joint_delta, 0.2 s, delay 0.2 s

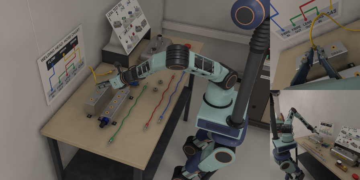R joints -59 52 -55 120 -17 -30 65, 663 97 138, 83 -2 -56, -9 -99 -10, 14. Torso joints 369. Base. Camera -36 1266 1204, 30 -72 -63, -92 -39 0

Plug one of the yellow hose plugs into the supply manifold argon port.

R510544517491533476498486
